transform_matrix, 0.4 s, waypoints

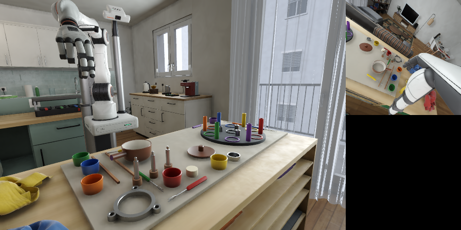R 497 -161 346, 0 0 -100, 100 0 0, 136, tips 21 -16 175, 34 148 177, 9 149 178, -14 57 99, -31 55 87. Base. Camera 1275 -280 315, -81 56 -20, 57 82 -3
matrix: 0.001 1.000 0.000 0.497 1.000 -0.001 0.000 -0.161 0.000 0.000 -1.000 0.346; gripper: 0.136; thumb: 0.021 -0.016 0.175; index: 0.034 0.148 0.177; middle: 0.009 0.149 0.178; ring: -0.014 0.057 0.099; little: -0.031 0.055 0.087
base: 0.000 0.000 0.000

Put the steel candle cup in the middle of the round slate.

matrix: 0.000 1.000 0.000 0.533 1.000 0.000 0.000 -0.125 0.000 0.000 -1.000 0.323; gripper: 0.109; thumb: 0.021 0.003 0.176; index: 0.033 0.128 0.178; middle: 0.009 0.131 0.178; ring: -0.014 0.057 0.094; little: -0.030 0.055 0.085
